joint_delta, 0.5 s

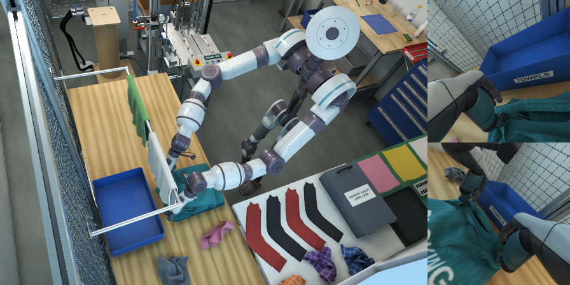R joints 75 15 -86 57 53 -44 34, 880 22 76, 0 0 -100, 94 34 0, 8, tips 23 47 149, 30 72 151, 6 78 152. L joints 55 10 -23 52 3 -64 35, 930 223 72, 0 0 -100, -94 -33 0, 30, tips 22 -32 153, 30 -82 154, 6 -83 154. Torso joints 568. Base. Camera 1316 677 1669, -42 -38 -82, -84 51 19

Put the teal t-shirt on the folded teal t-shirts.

R490493504477427540571509t498492503i500502502m500499501 L507499490470493572483498t499498500i500500500m500500500 B500500500
